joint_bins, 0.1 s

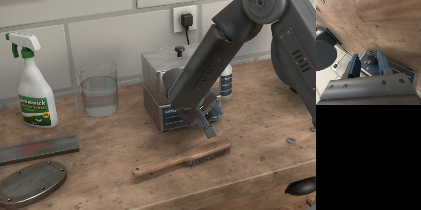R joints -10 32 114 -58 52 69, 450 -74 63, 11 -67 -74, 29 73 -62, 44. Camera -257 616 598, 71 -53 -45, -62 -78 -5

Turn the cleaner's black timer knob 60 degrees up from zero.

129 130 126 127 127 128 119
